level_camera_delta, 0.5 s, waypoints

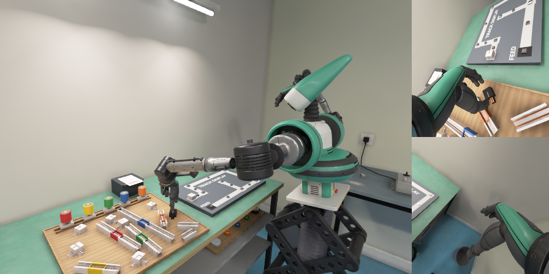R 513 84 1431, 0 100 0, -75 0 66, 96, tips 15 -12 123, 21 106 124, 4 106 125, -13 107 122, -28 104 102. L -120 464 834, 0 100 0, 2 0 -100, 43, tips 15 -18 124, 24 -76 126, 7 -76 125, -10 -40 66, -21 -39 59. Base. Camera 1351, 1 21 98, 100 -3 0

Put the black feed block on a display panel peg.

R500500500 L499529502500500500501t500499500i499500499m500500499r500500500l500500500 B500500500
